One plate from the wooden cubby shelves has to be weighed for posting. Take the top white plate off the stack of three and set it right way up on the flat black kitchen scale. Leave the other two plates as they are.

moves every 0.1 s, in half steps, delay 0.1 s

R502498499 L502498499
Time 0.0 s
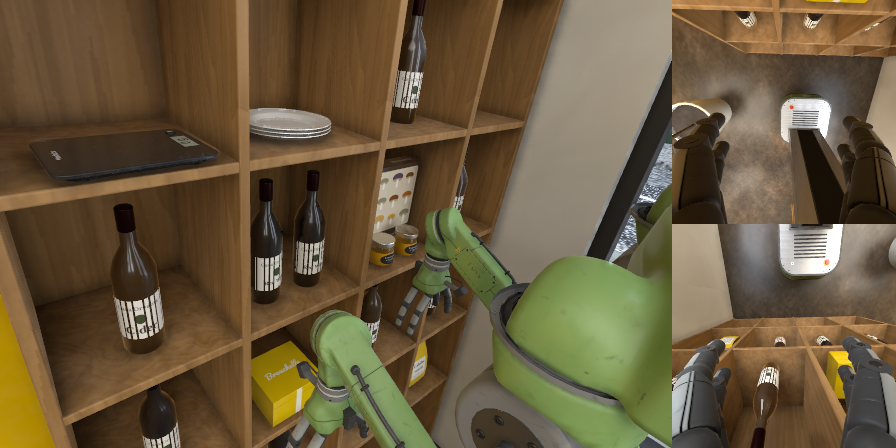C527 R567660446500600500424500435126t518426647i518574647m482574647r482426647e613625391 L508670362500600500576500565126t518574647i518426647m482426647r482574647e555632307

R506494508512492495500t500506500i500494500m500494500r500506500
R512486522530480490500t500512500i500489500m500489500r500511500 L501500498
R516480532542472485500t500511500i500489500m500489500r500511500
R516476532545470482500t500509499i500489499m500489499r500510499
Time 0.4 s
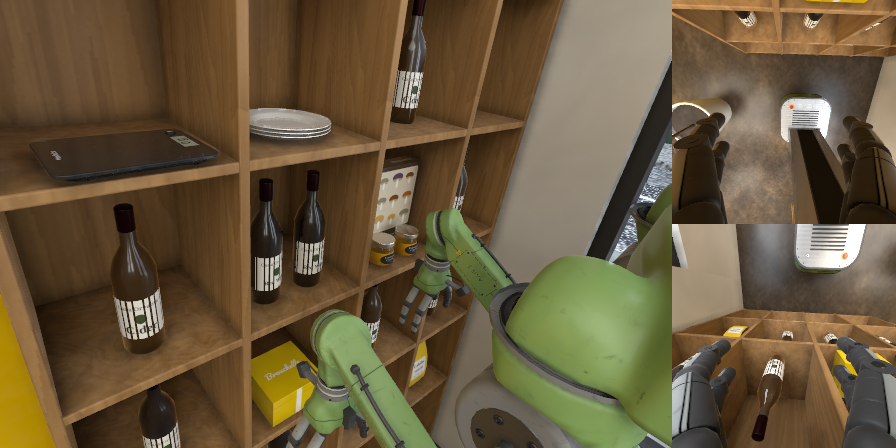C527 R569658451505598518433516428111t518437647i518564647m482564647r482436647e614628389 L508670362500600500576500565126t518574647i518426647m482426647r482574647e555632307

R517474534546472480500t500506500i500489500m500489500r500511500
R517472534546472480500t500505500i500489500m500489500r500511500
R515470534546472480500t500506500i500488500m500488500r500512500
R514468531546472480500t500507500i500489500m500489500r500511500
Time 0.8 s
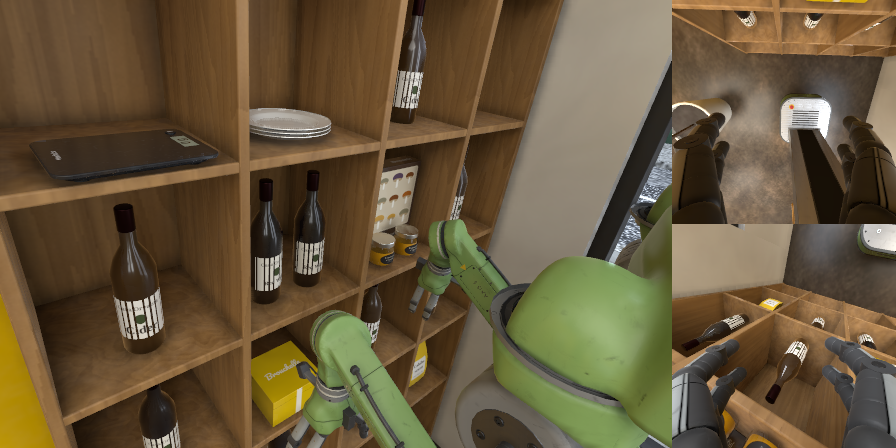C527 R572653458511588546450545426093t518443647i518552647m482552647r482447647e616632385 L508670362500600500576500565126t518574647i518426647m482426647r482574647e555632307

R512464529546472478500t500508500i500489500m500489500r500511500
R513462527545472476500t500508500i500488500m500488500r500512500
R512460524545474476500t500508500i500488500m500488500r500512500
R508458521545474476500t500509500i500488500m500488500r500512500
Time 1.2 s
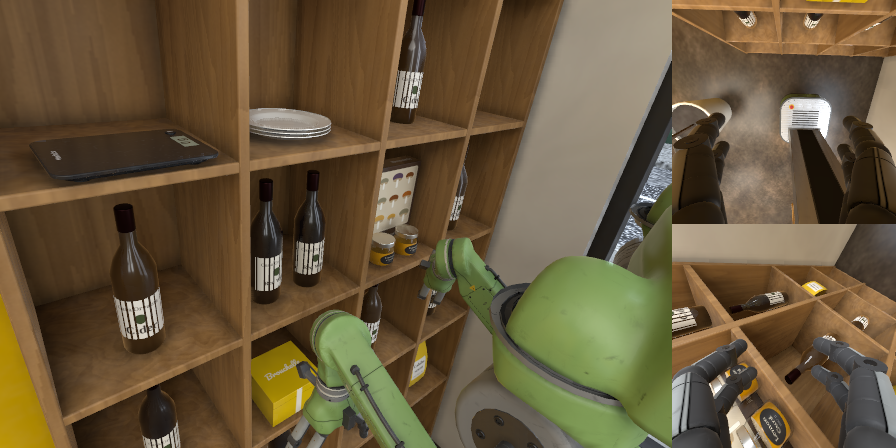C527 R574643466510563577477577440067t518454647i518537647m482537647r482463647e623640378 L508670362500600500576500565126t518574647i518426647m482426647r482574647e555632307

R507456519545476474500t500509500i500488500m500488500r500512500
R506456516545476474500t500511500i500488500m500488500r500512500
R504456514545476474500t500512500i500488500m500488500r500512500
R501454511546476472500t500512500i500494500m500494500r500506500
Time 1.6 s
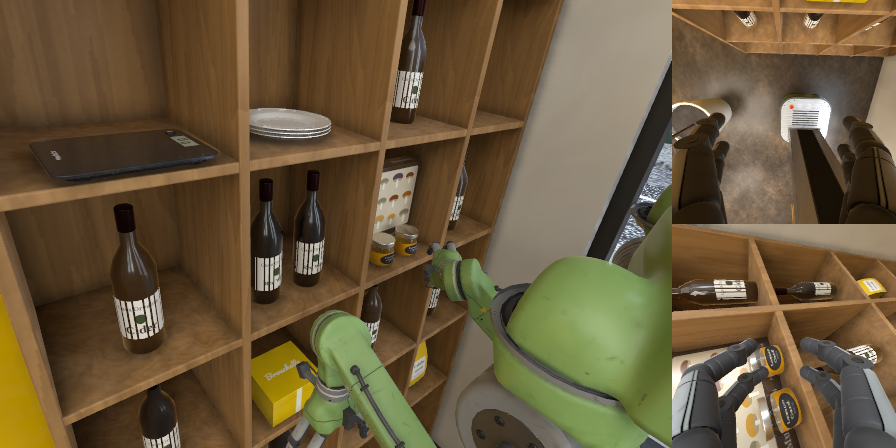C527 R575633471504534594502594466040t518467647i518523647m482523647r482477647e631644373 L508670362500600500576500565126t518574647i518426647m482426647r482574647e555632307

R498452508546478472500t500512500i500495500m500495500r500505500
R494450505546480472500t500506499i500498499m500498499r500502499e535506475
R494448500545480469500t500507498i500486496m500486496r500514496e530502476
R490450497545480469500t500503500i500499500m500499500r500501500e528502475
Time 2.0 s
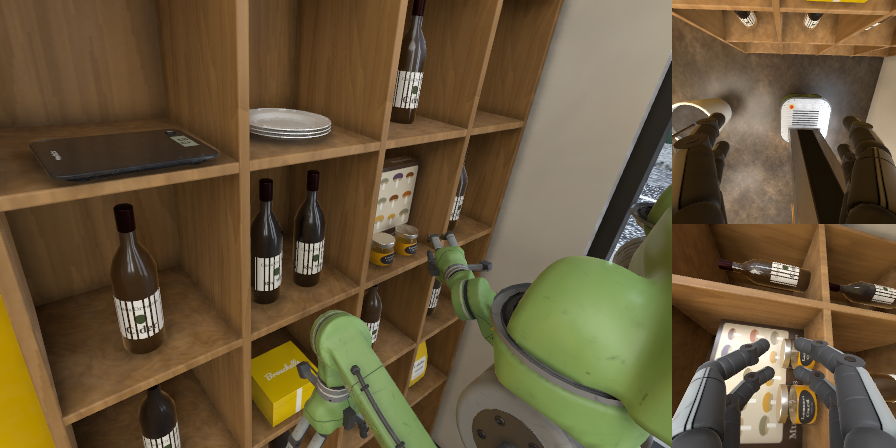C527 R573622472493503600525597499023t518478646i518517646m482517646r482483646e638645368 L508670362500600500576500565126t518574647i518426647m482426647r482574647e555632307

R487448494545480469500t500503501r500499501e521504477
R484446489545480469500t500499501i500503501m500503501r500498501e515508477 Le500498500
R484444485545482468500t500502501i500503501m500503501r500498501
R480442482546484466500t500502500
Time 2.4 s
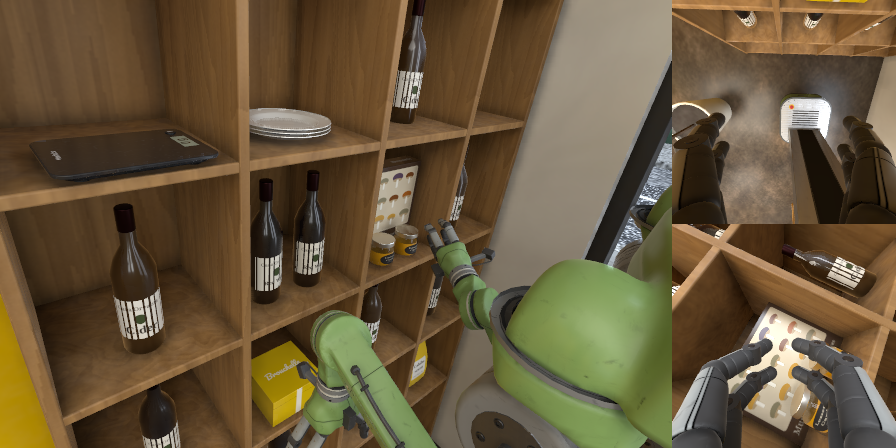C527 R570610470476475594544583533021t518480647i518517646m482517646r482484646e641646363 L508670362500600500576500565126t518574647i518426647m482426647r482574647e555632307

R477440480544484465500r500498500
R473440477542484465500
R471440472542486465500
R467438469542486465500
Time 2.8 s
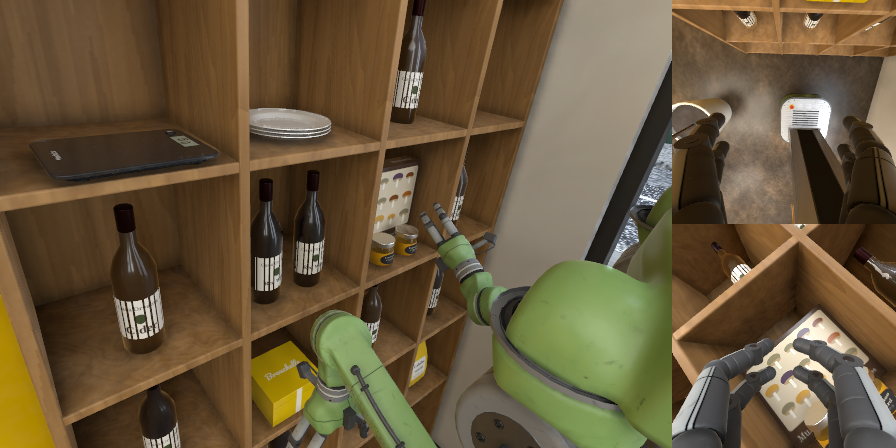C527 R564598465460458582556560558020t518482647i518518647m482518647r482482646e641647361 L508670362500600500576500565126t518574647i518426647m482426647r482574647e555632307

R465436469542488463500
R464438466542490463500
R465440464544492463500
R463440464544492463500
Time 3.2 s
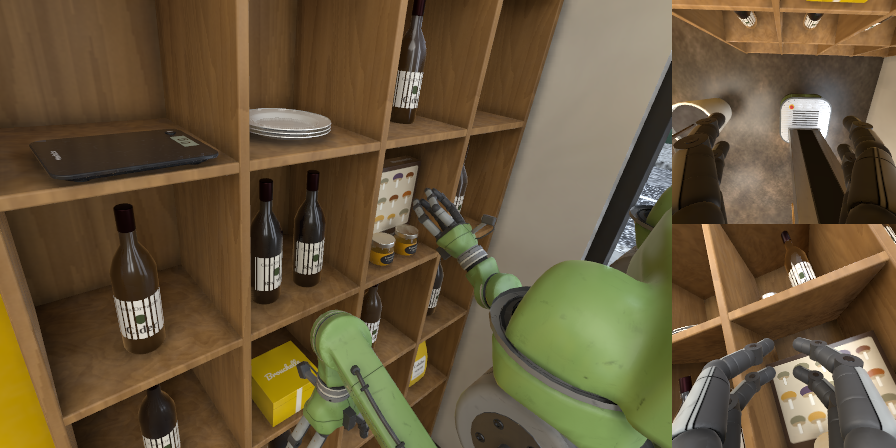C527 R555584457440448561562518576020t518482647i518518647m482518647r482482646e635650364 L508670362500600500576500565126t518574647i518426647m482426647r482574647e555632307

R461442461542492463500
R460442461542494463500
R458444460542496463500
R458444460542498463500
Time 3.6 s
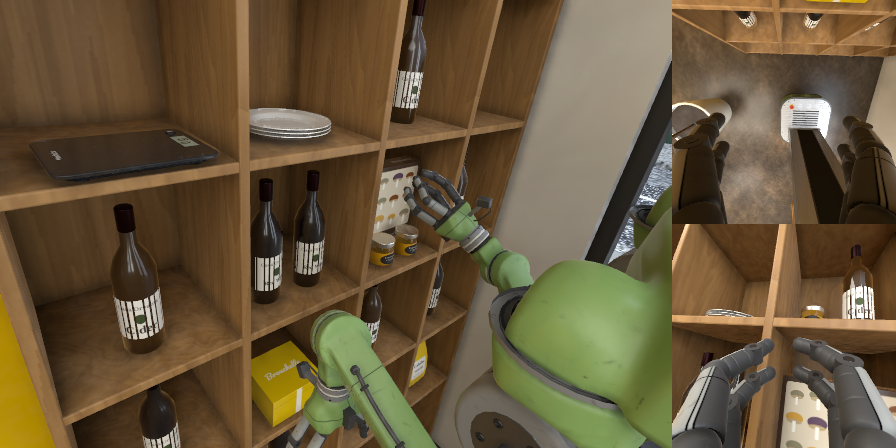C527 R546572449424451543559477577020t518482647i518518647m482518647r482482646e629649372 L508670362500600500576500565126t518574647i518426647m482426647r482574647e555632307

R456444460543500461500
R453446461543502461500
R449446460541504460500
R448446457539506460500
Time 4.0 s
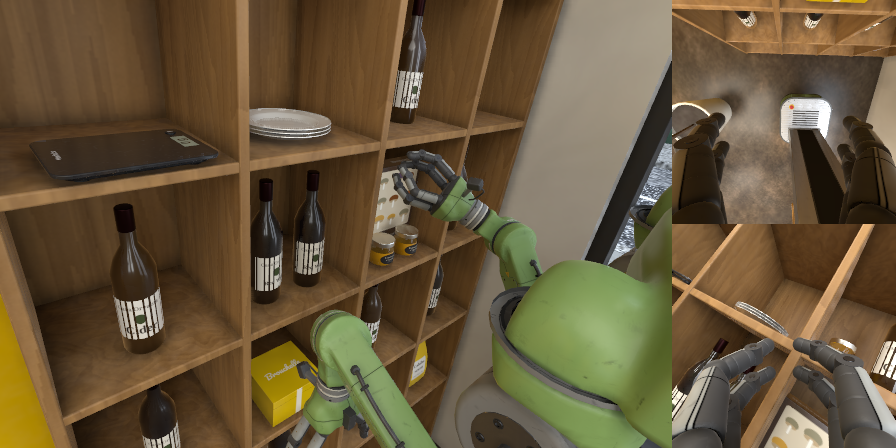C527 R536562441412463531548439563020t518482647i518518647m482518647r482482646e622643382 L508670362500600500576500565126t518574647i518426647m482426647r482574647e555632307

R446446457539510460500
R446448457539512460500
R446450457537514459500
R446452457535516458500e422436525
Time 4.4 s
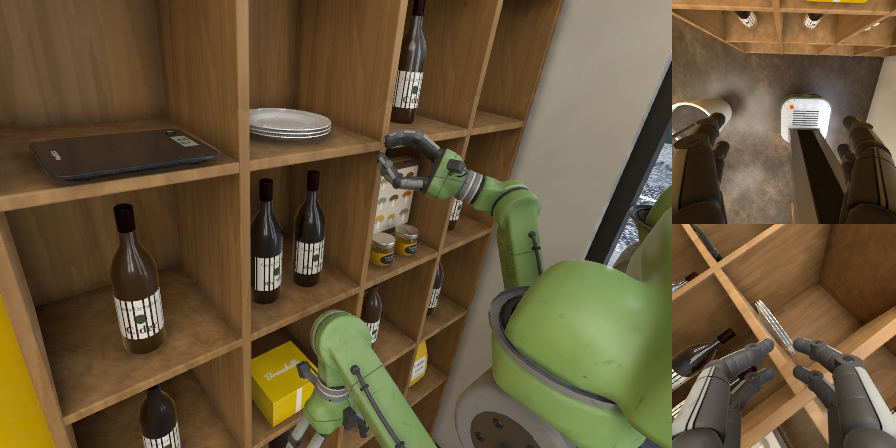C527 R524552433407481531531413539020t518482647i518518647m482518647r482482646e610632389 L508670362500600500576500565126t518574647i518426647m482426647r482574647e555632307

R446454457533518458500e405436518
R446456457532520457500e392430505
R449462462530520457500e393426487
R452468465528522456500e409422471
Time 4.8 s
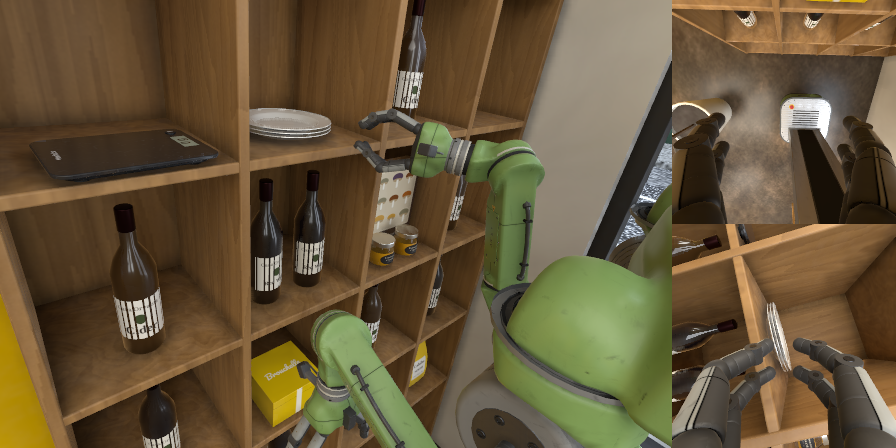C527 R513544426409501543505401514020t518482647i518518647m482518647r482482646e589618391 L508670362500600500576500565126t518574647i518426647m482426647r482574647e555632307

R466478473519516466500
R488488484509508484500
hold
hold
